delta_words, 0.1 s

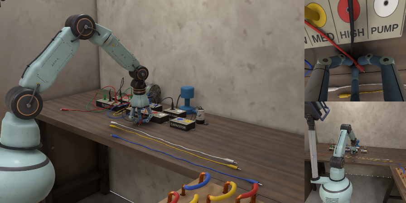R -59 553 1635, 2 100 8, 18 8 -98, 14, tips 0 -14 133, 14 7 133, -14 8 133. Base. Camera 560, 0 26 96, 100 1 0

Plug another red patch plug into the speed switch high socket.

R right 0 close 2t500504500i500501500m500501500
